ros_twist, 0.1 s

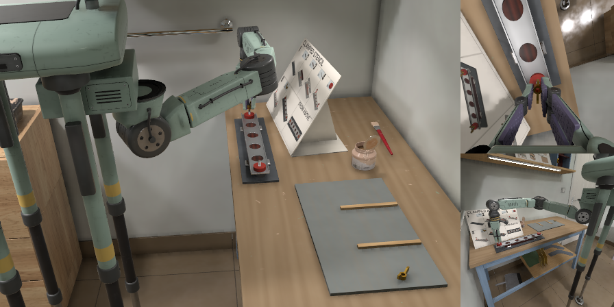R 578 519 84, 0 0 -100, -91 41 0, 13. Base. Camera 307 -1112 809, 10 87 -49, 99 -14 -4

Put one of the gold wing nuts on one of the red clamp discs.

twist: {linear: {x: -0.002, y: -0.005, z: -0.024}, angular: {x: 0.00, y: 0.00, z: 0.00}}
gripper: {position: 0.007}
cmd_vel: {linear: {x: 0.000, y: 0.000}, angular: {z: 0.00}}
